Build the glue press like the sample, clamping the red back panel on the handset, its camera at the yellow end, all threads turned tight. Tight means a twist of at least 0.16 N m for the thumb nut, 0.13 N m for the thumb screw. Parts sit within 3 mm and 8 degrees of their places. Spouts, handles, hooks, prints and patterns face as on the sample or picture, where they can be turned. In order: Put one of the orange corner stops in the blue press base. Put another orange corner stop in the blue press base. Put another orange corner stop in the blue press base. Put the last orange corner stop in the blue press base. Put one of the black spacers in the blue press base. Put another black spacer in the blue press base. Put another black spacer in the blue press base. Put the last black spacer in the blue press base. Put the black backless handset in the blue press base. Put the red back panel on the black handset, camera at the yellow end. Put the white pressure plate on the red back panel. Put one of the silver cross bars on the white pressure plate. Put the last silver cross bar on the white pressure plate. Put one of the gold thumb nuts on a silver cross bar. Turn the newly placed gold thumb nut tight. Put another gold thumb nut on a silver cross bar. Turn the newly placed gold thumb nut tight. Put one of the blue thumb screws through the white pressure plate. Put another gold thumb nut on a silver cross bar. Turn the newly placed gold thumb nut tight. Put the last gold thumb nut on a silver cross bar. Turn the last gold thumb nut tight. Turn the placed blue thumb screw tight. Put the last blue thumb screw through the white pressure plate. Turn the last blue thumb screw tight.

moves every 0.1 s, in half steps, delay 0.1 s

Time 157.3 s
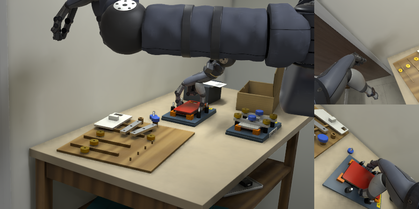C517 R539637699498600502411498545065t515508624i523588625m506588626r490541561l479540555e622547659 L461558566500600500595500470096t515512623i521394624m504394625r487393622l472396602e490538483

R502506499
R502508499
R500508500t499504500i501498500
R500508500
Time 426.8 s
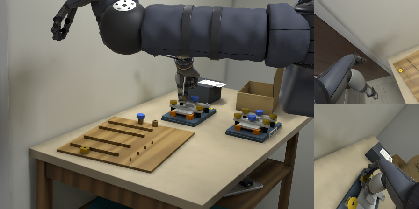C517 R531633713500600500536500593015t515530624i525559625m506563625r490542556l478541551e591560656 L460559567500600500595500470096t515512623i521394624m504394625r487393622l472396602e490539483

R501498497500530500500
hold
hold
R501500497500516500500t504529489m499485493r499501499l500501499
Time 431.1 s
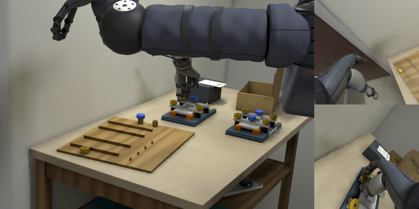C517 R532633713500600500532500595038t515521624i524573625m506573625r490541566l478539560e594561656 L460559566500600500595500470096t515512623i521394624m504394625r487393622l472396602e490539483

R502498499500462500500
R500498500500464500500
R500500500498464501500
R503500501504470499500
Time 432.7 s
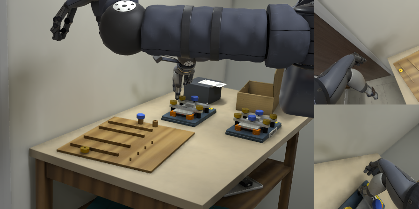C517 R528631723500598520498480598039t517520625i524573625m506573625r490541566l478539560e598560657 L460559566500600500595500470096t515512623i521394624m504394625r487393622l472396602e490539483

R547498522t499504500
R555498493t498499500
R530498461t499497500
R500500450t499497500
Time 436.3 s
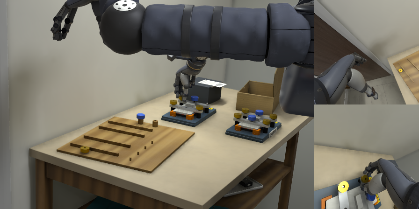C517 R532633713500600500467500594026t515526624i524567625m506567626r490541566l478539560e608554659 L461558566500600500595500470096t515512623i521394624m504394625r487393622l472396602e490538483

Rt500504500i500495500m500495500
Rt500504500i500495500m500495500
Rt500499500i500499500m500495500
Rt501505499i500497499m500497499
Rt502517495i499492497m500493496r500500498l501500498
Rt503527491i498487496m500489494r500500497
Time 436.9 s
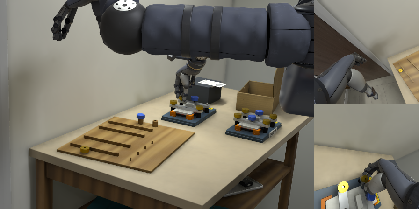C517 R532633713500600500467500594018t515529624i524562625m506562625r490541565l478539559e608554659 L461559567500600500595500470096t515512623i521394624m504394625r487393622l472396602e491538483

R499498498t502521493i498490497m500491496l501501497
R499498498t502522493i498489497m500490496r500500497
Rr500500497l501500498
Rt503522492i498488496l500500498
Rt503523492m499489495r500500497l500500498
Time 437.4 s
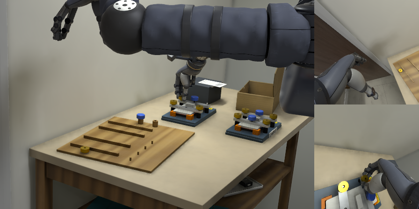C517 R532633713500600500467500594017t515530624i524562626m507561625r490541561l479540555e608554659 L461558567500600500595500470096t515512623i521394624m504394625r487393622l472396602e490538483

Rl500500498
R499498498500508500500t503524491i498487495r500501497l500501498
R500498500500522500500t503525491m500488495l500501498
R500498500500534500500r500501498l500501498
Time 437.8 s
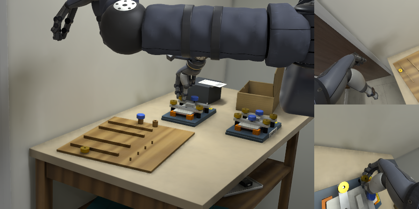C517 R532633713500600500474500597016t514530624i525562625m506561625r490541558l478541553e607555659 L461558567500600500595500470096t515512623i521394624m504394625r487393622l472396602e491538483

R499498498500540500500t505526490r500501498
R499498498500540500500t506527489i497487495m499486493l500501499
R499498498500538500500t508529488i497486495r500501499
R500498500500538500500m499485493r500501499
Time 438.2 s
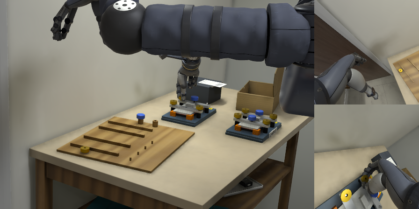C517 R532633713500600500503500600016t512531624i525561625m507562625r490542556l478542551e602558658 L461558567500600500595500470096t515512623i521394624m504394625r487393622l472396602e491538483

R500498500500540500500
R500498500500540500500
R499498498500538500500
R499498498500532500500t510529489m498485493
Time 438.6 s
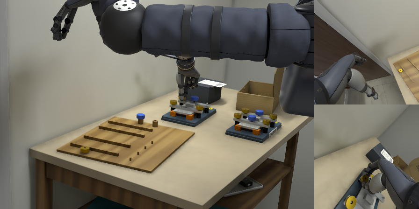C517 R532633713499600500532500595016t512531624i525561625m508562626r490543556l478542551e594561656 L461558567500600500595500470096t515512623i521394624m504394625r487393622l472396602e491538483

hold
hold
R500498500500518500500e479498497
R500498500500534500500t512532486i496484494m498482492
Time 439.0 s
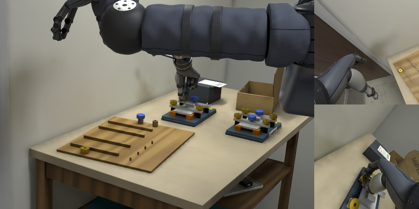C517 R532633713499600500543501590016t512531624i525561625m507562625r490543556l478542551e591562655 L461558567500600500595500470096t515512623i521394624m504394625r487393622l472396602e490539483

R500498500500538500500t512534485m498482491
R499498498499536498500i496483493
R499498498499524498500t512534484m501484492
hold
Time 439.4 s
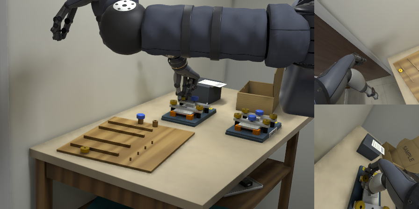C517 R532633713500600499563500578015t513531624i524562625m504561625r490543556l478542551e582563652 L460558567500600500595500470096t515512623i521394624m504394625r487393622l472396602e490539483

hold
hold
R498498501500516500500
R498498501500532500500
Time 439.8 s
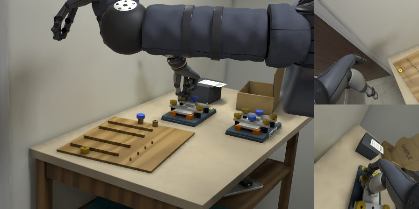C517 R532633713500600499567501574016t514531624i524562625m506561625r490543556l478542551e580563652 L461558567500600500595500470096t515512623i521394624m504394625r487393622l472396602e490539483

R498498501502540499500
R498498501502538499500
R500498500501524502500
Rt515534484m499482491
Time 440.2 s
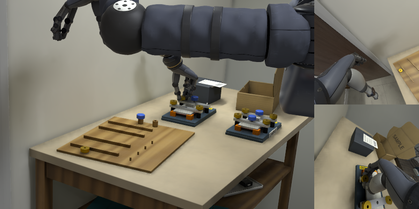C517 R532633713500600500583500556015t510531624i524561625m507562625r490543556l478542551e569563647 L460559566500600500595500470096t515512623i521394624m504394625r487393622l472396602e491539483

R500498500
hold
Rt513526490i498487495m498486493
Rt504509498i499495499m499495498
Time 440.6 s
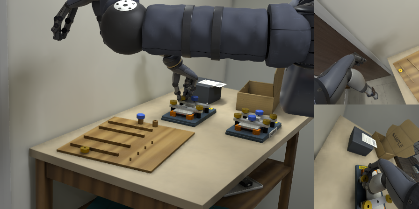C517 R532633713500600500583500556016t511531624i524561625m507562625r490543556l478542551e569563647 L461558566500600500595500470096t515512623i521394624m504394625r487393622l472396602e490539483

Rt500499500i500501500m500501500
Rt500498500i499502500m500502500
Rt501497500i500503500m500503500
Rt501497500i500504500m500504500
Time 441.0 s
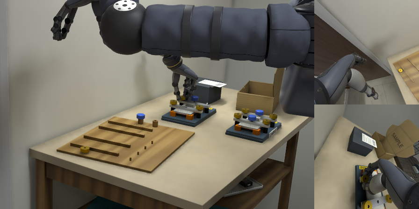C517 R531633713499600500583500556022t510528624i524564625m507565626r490543556l478542551e569563647 L461558566500600500595500470096t515512623i521394624m504394625r487393622l472396602e490539483

Rt503491500i500510500m500508500r500498504l501498502
Rt503493500i500507500m499506500r500499504l500499503
Rt503496500r500498507l501498506
Rl500500504
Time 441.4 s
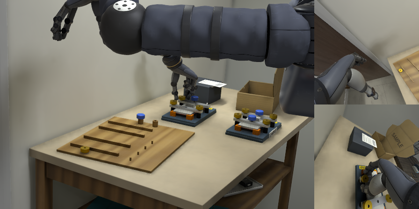C517 R531633713499600500583500555036t513521624i524572625m506572626r490541560l478540554e569563647 L461558566500600500595500470096t515512623i521394624m504394625r487393622l472396602e491539483

Rr500500504l500500502
Rt501500501r500500502l500500502
R500500500500498500500r500500502
R500500500500486500500r500500502
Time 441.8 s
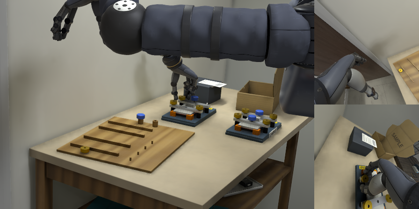C517 R531633713499600500583500556037t514521625i524572625m506572626r490540565l478540558e569563647 L460559566500600500595500470096t515512623i521394624m504394625r487393622l472396602e491539483

R500500500500474500500t501501500l501500501
R503498501500468500500r500500501
R502498499500466500500
R500500500500466500500l500499501
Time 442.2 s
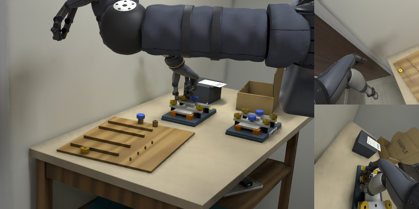C517 R532633713500600500568500573036t515521625i524572625m506572626r490540566l479540559e580564651 L461558567500600500595500470096t515512623i521394624m504394625r487393622l472396602e490539483

R499500498500466500500
R499500498500466500500
R500500500500466500500e540484514
R500500500500466500500
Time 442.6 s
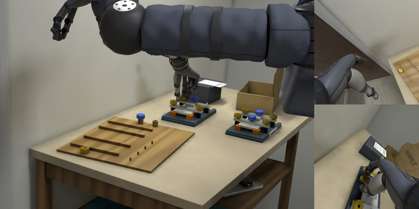C517 R531633713500600500547500588036t515522625i524572625m506572626r490540566l479539560e589562655 L460559566500600500595500470096t515512623i521394624m504394625r487393622l472396602e490539483

R502498499498466501500
R502498499498466501500
R501498502500468500500
R500500500500472500500
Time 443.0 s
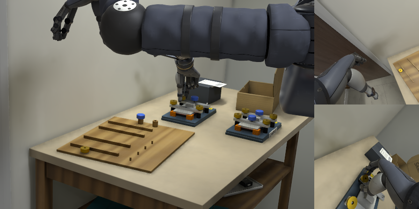C517 R532633713500600500524500597036t515522625i524572625m506572626r490540566l479539560e596560657 L461558566500600500595500470096t515512623i521394624m504394625r487393622l472396602e490539483

R500500500500476500500
R500500500500482500500
R500500500501488502500
R500500500501494502500
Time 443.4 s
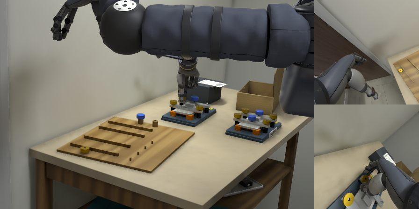C517 R531633713500600500509500600036t515522625i524572625m506572626r490540566l479539560e600558658 L461558566500600500595500470096t515512623i521394624m504394625r487393622l472396602e490539483

R500498500500498500500
hold
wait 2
Rt500506500i500495500m500494500
hold
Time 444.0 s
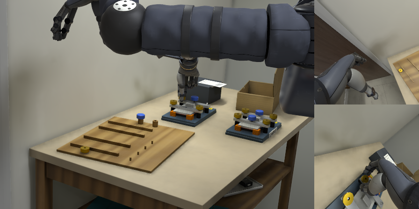C517 R531633713500600500509500600035t515522625i524572625m506572626r490540566l479539560e600558658 L461558566500600500595500470096t515512623i521394624m504394625r487393622l472396602e490539483

Rt500506500i500495500m500494500
Rt500505500i500495500m500494500
Rt500505500i500495500m500494500
Rt500500499i500495500m500494500
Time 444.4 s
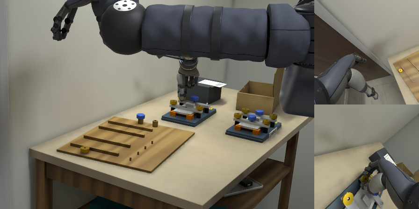C517 R531633713500600500509500600021t515528625i524565625m506564626r490540566l479539560e600558658 L461558566500600500595500470096t515512623i521394624m504394625r487393622l472396602e490539483

Ri500495500m500499499
Rt500504499i499499500m500497499
Rt501517496i499495498m500492497r500500498l500501499
Rt502528491i498489496m499487494r500500497l501500497
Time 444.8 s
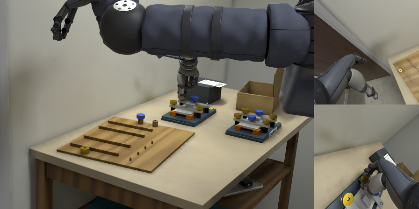C517 R531633713500600500509500600018t516529624i524562626m506563626r490540566l479539559e600558658 L461559567500600500595500470096t515512623i521394624m504394625r487393622l472396602e490539483

Ri498489496m499487494l501500497
Rm499486494r500500497l501501497
Rt501524491r500500497l501500497
Rr500500497l500500498
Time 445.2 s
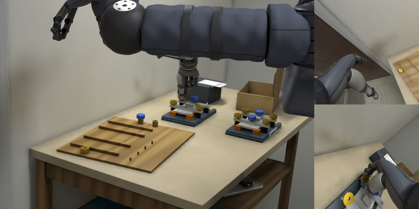C517 R531633713500600500509500600016t516531624i524561625m506563626r490540562l479540556e600558658 L460559566500600500595500470096t515512623i521394624m504394625r487393622l472396602e491539483

Rr500500497l500500498
hold
Rr500501497l500501498
hold
hold
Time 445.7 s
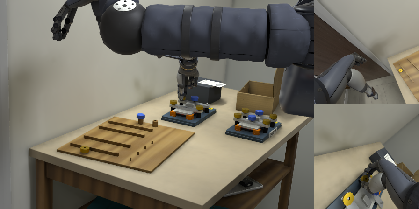C517 R531633713500600500509500600016t516531624i523561625m506563626r491541557l479540552e600558658 L460559566500600500595500470096t515512623i521394624m504394625r487393622l472396602e491539483

R503500501r499501499l500501499
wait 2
R503500501500516500500t501528489i498487495m500484493r500501499l500501499
R503500501500532500500t502532487i498485494m500483492
R503500501500540500500t502533486m499482491r500501499
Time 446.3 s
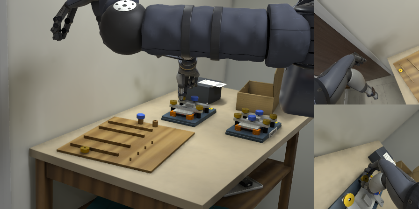C517 R531633713500600500520500598016t515531624i524561625m507563626r490542556l478542551e597560657 L460559566500600500595500470096t515512623i521394624m504394625r487393622l472396602e491539483

R502498499500538500500
R502500499500524500500t505533486
Rt507533486m498480490
R506498498
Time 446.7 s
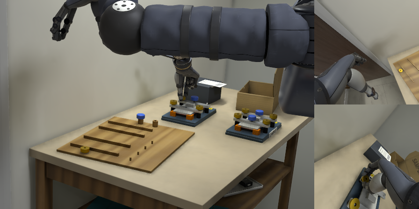C517 R531633713499600500537500593015t511531624i524559624m507564626r490543556l478542551e592561656 L460559566500600500595500470096t515512623i521394624m504394625r487393622l472396602e490539483

Rt509533485i497488495
R506498498499504498500
R504498499500518500500
R503498501500528500500
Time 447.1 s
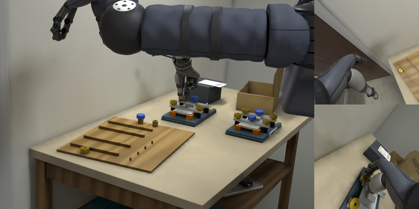C517 R531633713499600500542501591014t512532624i525560625m505563625r490543556l478542551e591562655 L460559566500600500595500470096t515512623i521394624m504394625r487393622l472396602e491539483

R503498501500522500500t509532486i496485494m500482491
hold
hold
hold
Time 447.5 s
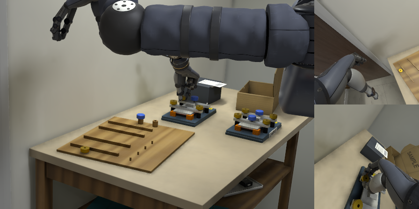C517 R531633713499600500550501587014t511533624i524560625m504562625r490543556l478542551e588563654 L460559567500600500595500470096t515512623i521394624m504394625r487393622l472396602e491539483

R506498501502518499500t512533485i497484494m502481491
R504498499502532499500
R504498499500524500500t512534484i496484493
hold
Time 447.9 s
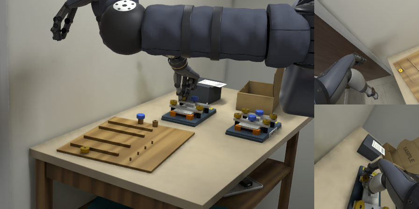C517 R532633713500600500562500579014t511532624i526560625m508563626r490543556l478542551e584564653 L460559566500600500595500470096t515512623i521394624m504394625r487393622l472396602e490539483

hold
Rt514535484i495483493m497480490
Rt511527489i496487495m497485493
Rt503510497i499494498m499495498
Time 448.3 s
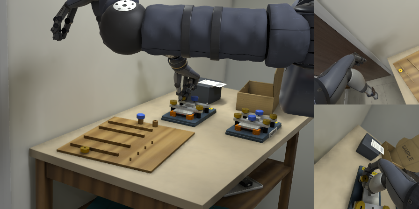C517 R532633713500600500562500578015t513531624i523562625m508561625r490543556l478542551e584564653 L461558566500600500595500470096t515512623i521394624m504394625r487393622l472396602e491539483

Rt498500500i501499500m500502501
Rt498499500i501501500m501504501
Rt499498500i501502500m501505501
Rt500498499i501504499m501505499
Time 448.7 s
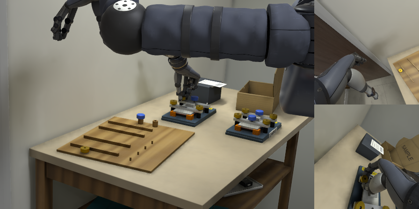C517 R532633713499600500562500578021t510528624i525563625m508564626r490543556l478542551e584564653 L461558567500600500595500470096t515512623i521394624m504394625r487393622l472396602e490539483

Rt503492500i500509500m500507500r500500503l501498502
Rt503494500i499506500m499505499r500499504l500499503
Rt503496500m498503500r500498507l501498506
Rt502500500r500499504l500499503
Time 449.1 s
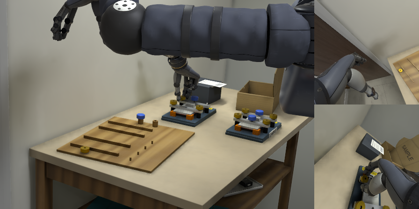C517 R532633713499600500562500578034t513522624i524570625m508571625r490541560l478540554e584564653 L461558566500600500595500470096t515512623i521394624m504394625r487393622l472396602e490539483

Rr500501503l501498503
Rr500500502l500499503
R499494498i500501500
R498470497500498500500r500500502
R492446488500494500500r500500502e520472516
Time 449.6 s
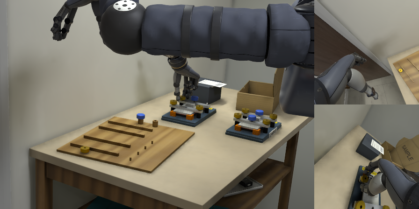C517 R531632713500600500562500578033t514523624i524571625m507571625r490541564l478539559e585563653 L460559566500600500595500470096t515512623i521394624m504394625r487393622l472396602e491539483

R478446462500480500500r500499501
R462462434499468498500r500499501
R451478422499464498500
R447488420500464500500
